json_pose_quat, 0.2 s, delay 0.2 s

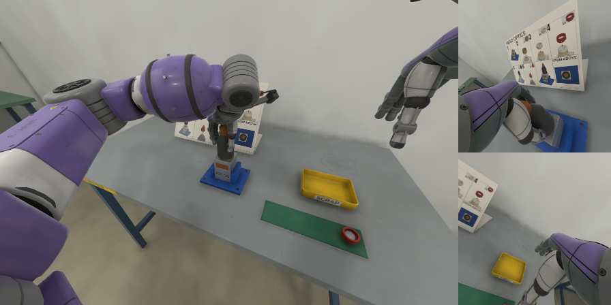R 533 -62 1110, 0 0 -100, 100 0 0, 96, tips 15 -12 123, 21 106 124, 4 106 125, -13 107 122. L 519 265 967, 1 -1 -100, -53 -85 1, 45, tips 14 -17 124, 21 -78 125, 3 -77 125, -12 -73 122. Base. Camera 187 46 1225, 68 43 -59, 53 -85 0
{"right": {"position": [0.533, -0.062, 1.110], "rotation": [0.000, 0.707, 0.707, -0.001], "gripper": 0.096, "thumb": [0.015, -0.012, 0.123], "index": [0.021, 0.106, 0.124], "middle": [0.004, 0.106, 0.125], "ring": [-0.013, 0.107, 0.122]}, "left": {"position": [0.519, 0.265, 0.967], "rotation": [0.005, 0.962, -0.273, 0.005], "gripper": 0.045, "thumb": [0.014, -0.017, 0.124], "index": [0.021, -0.078, 0.125], "middle": [0.003, -0.077, 0.125], "ring": [-0.012, -0.073, 0.122]}, "base": [0.000, 0.000, 0.000]}

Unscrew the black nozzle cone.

{"right": {"position": [0.533, -0.062, 1.111], "rotation": [0.000, 0.707, 0.707, 0.000]}, "left": {"position": [0.519, 0.267, 0.968], "rotation": [0.000, 0.990, 0.141, 0.001], "gripper": 0.030, "thumb": [0.019, -0.046, 0.117], "index": [0.020, -0.061, 0.122], "middle": [0.004, -0.070, 0.123], "ring": [-0.012, -0.072, 0.122]}}
